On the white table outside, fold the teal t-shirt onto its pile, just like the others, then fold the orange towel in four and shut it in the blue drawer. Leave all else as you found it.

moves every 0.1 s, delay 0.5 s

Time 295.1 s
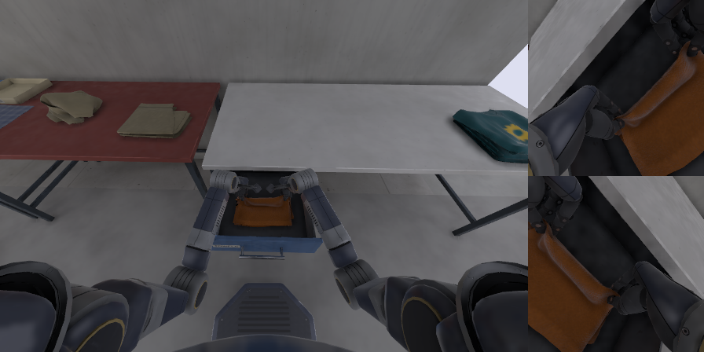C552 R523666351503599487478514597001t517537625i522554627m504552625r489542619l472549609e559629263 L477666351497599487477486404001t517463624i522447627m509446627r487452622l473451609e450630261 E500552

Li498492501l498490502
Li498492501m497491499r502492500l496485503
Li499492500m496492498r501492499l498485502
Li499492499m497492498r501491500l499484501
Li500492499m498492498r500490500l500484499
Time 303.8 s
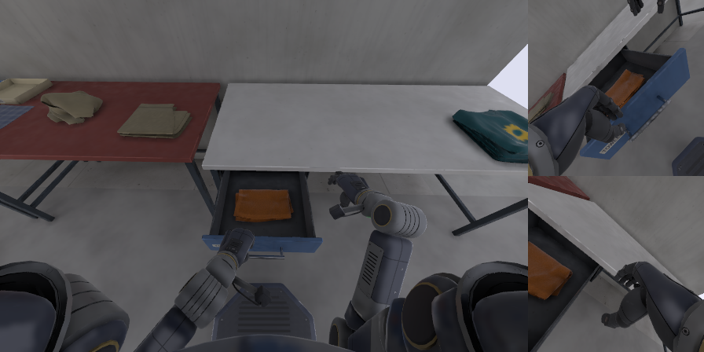C552 R560623326498596528494472596072t515504624i521590625m504590625r488590622l473591609e548633233 L488639287505599516470516406010t516469624i521445626m504443625r487443622l472442609e424617201 E500552

L501525497t500495498i500502499m500501499
R501500500 L500525501501500499500t502483493i499509496m500505497
L500525501502500499500t503479491i498512495m500506497
L500524500t502489496i499507498m500503499
L500522500501500499500t501499500i500503500m500499501
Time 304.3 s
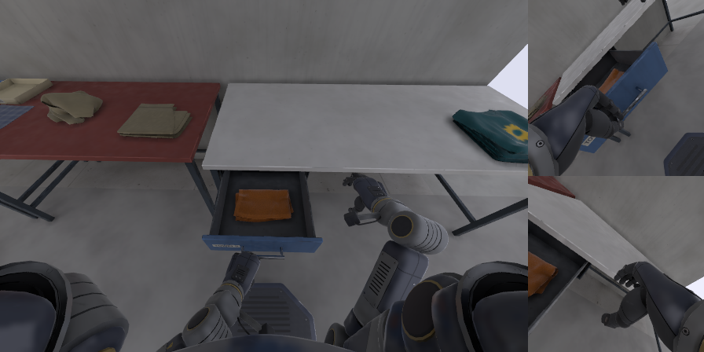C552 R570621323500594534501466594072t515504624i521590625m504590625r488590622l473591609e544632230 L492651275507598519465520409000t515462625i521450625m504449626r487449622l472447609e415607194 E500552

L500514500i501503499m501500500
hold
Lt501498499i500500499
hold
hold
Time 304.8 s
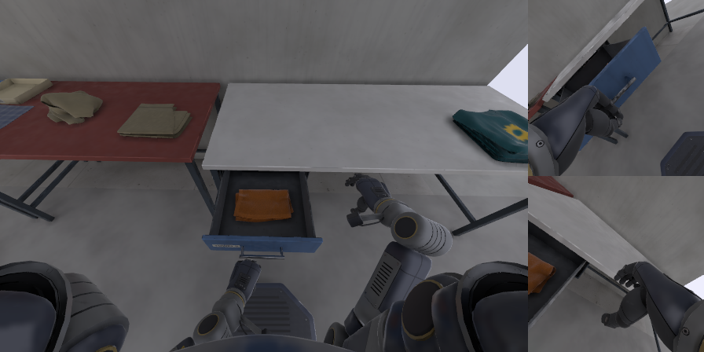C552 R571621323500594534502466594072t515504624i521590625m504590625r488590622l473591609e544632231 L492665275508597522465523409000t514456623i520449626m503451625r487449622l472447609e417606193 E500552

Lt501496499
hold
L500500501
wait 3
Rt500496500i500504500m500504500r500504500l500505498 L500499505501499500500
Rt500488500i500512500m500512500r500513500l500510495 L500499510502499500500
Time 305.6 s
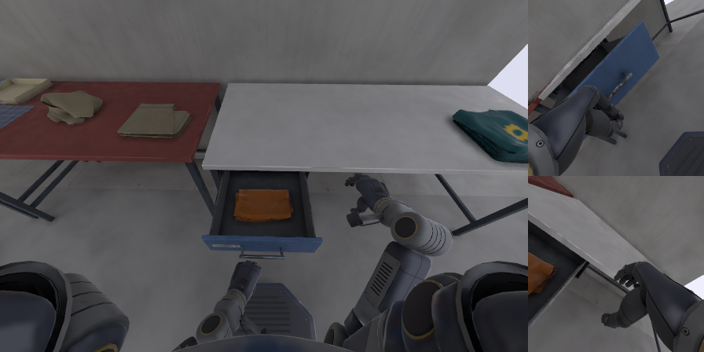C552 R571621323500594534502466594072t515504624i521590625m504590625r488590622l473591609e544632231 L492669275509597522465524410000t514460624i521452625m504451625r487449622l472447609e418607193 E500552

Rt501485499i500515499m500515500r500516500 L500500512502499500500t501497498
Rl500507497 L500500511501499499500i500498500e501507507
Rl499506497 L500500511501499499500e501507507
Rl499507497 L500500512502499500500e503506506
Rm500501500 L499500515502498500500e504507506
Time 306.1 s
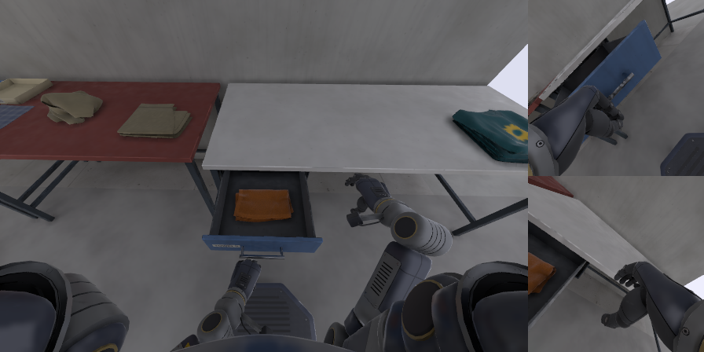C552 R571621323500594534502466594076t514501624i521592625m504592626r488593622l473593608e544632231 L492669277509597523466525410000t514460624i521452625m504451625r487449622l472447609e418607193 E500552

L499500519502498499500
L499500524502499499500t500495499
L498500529503498499500
L498500531503498499500
L498500531503498500500
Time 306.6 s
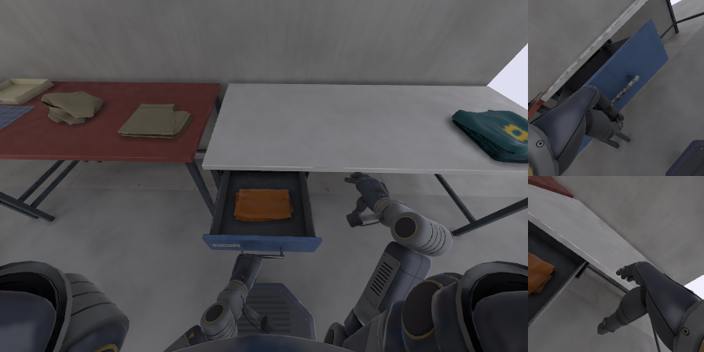C551 R571621323500594534502466594096t515488623i521606624m504606626r487607622l472602603e544632231 L493669283509596526467528410000t514462624i521452625m505455623r489456619l472447609e420611197 E500552

L498500531503498500500m499495502
L498500532502498499500
L498500532502498499500
L498500531503498499500t501496498
L497500531503497499500
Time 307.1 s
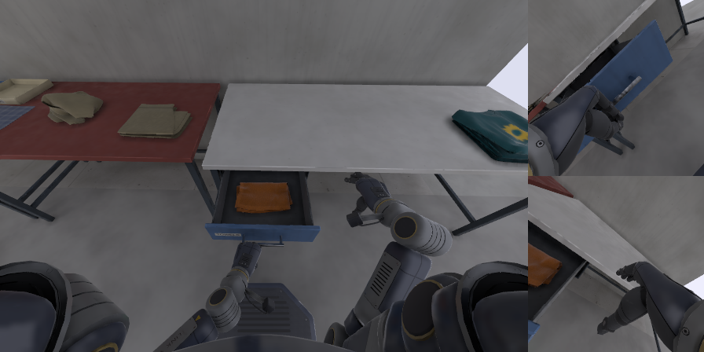C552 R570621323500594534502466594096t516488623i521606624m504606626r487607622l472604602e544632231 L493669294510594531471533410000t514462624i521452625m505455623r489456619l472447609e423615201 E500552

L497500531503497499500
L497500531503498499500
L497501531502498499500
L497501531502497500500
L497501531502497500500
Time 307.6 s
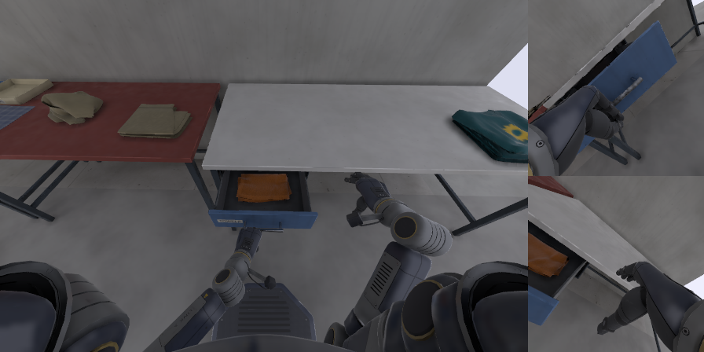C552 R570621323500594534502466594096t516488623i521606624m504606626r487607622l472604602e544632231 L494669308511592537474538411000t514462624i521452625m504456623r489455619l472447609e428622208 E500552

L497501531502497499500
L497500531502497499500
L496500530502497500500
L496501530502497500500
L497501531502498499500
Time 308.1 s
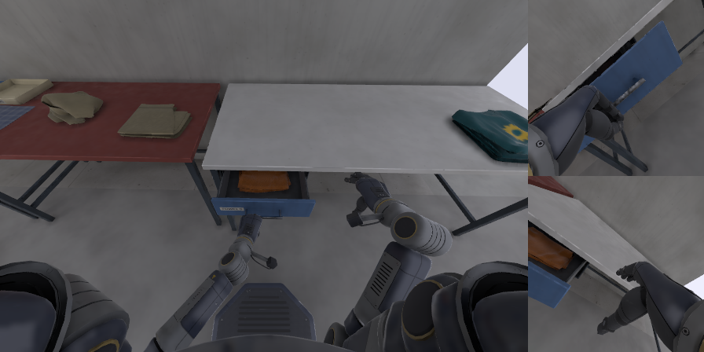C552 R570621323500594534502466594096t516488623i521606624m504606626r487607622l472604602e544632231 L494669323510590543479544413000t514463623i521452625m504456622r488455619l472447609e434628218 E500552

L497501531502498499500i501498500
L496501530502497499500
L496501529501497499500m499493503
L496501525500498500500
L496500520
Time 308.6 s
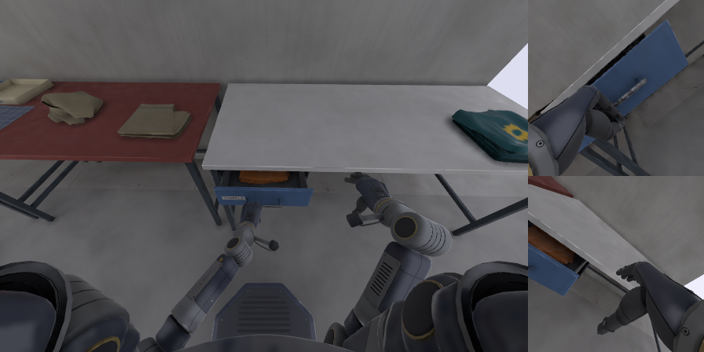C552 R570621323500594534502466594096t516488623i521606624m504606626r487607622l472604602e544632231 L494669335509588547483548414000t514463623i521452625m505456622r488455619l472447609e438630225 E500552

L496500517
L496500517
L496500517
L496500516
L496500511
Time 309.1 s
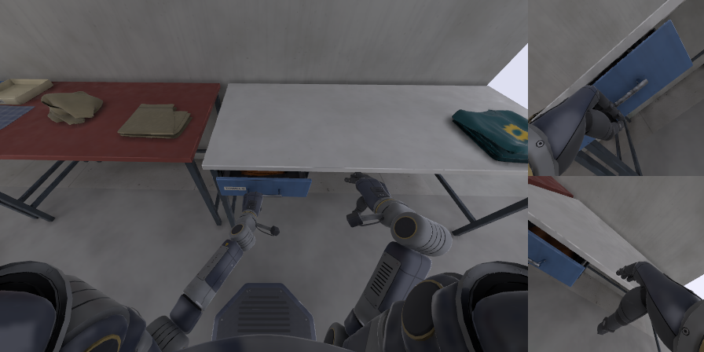C552 R570621323500594534502466594096t516488623i521606624m504606626r487607622l472604602e544632231 L495669347508587549486550415000t514463624i522453624m504456622r488454620l472447609e443633234 E500552

L496501507
Lt501496499
R499500500
hold
hold
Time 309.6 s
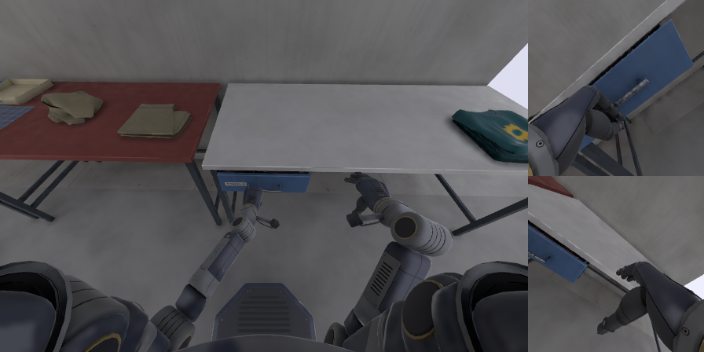C552 R570621323500594534502466594096t516488623i521606624m504606626r487607622l472604602e544632231 L495669353508587549486550415000t514463624i522453624m504456622r488454620l472447609e445633239 E500552

R499500501
R498500502
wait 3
L496501507
L496501510
L496501512
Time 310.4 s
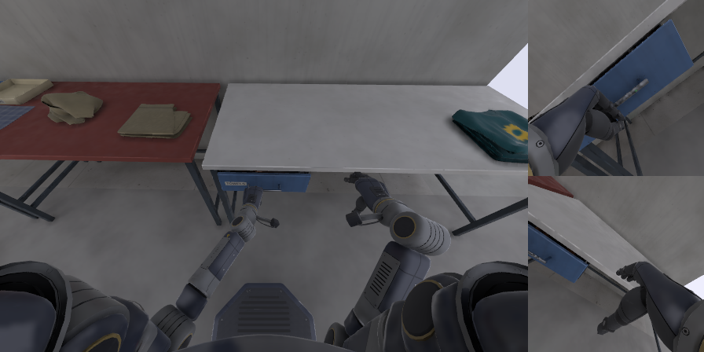C552 R570621323500594534502466594096t516488623i521606624m504606626r487607622l472604602e544632231 L495669354508586550486550415000t515463624i522453624m504456622r488454620l472447609e445633240 E500552

L496501512
L496501511
L496501511
L496501512
L496501512
L496501511
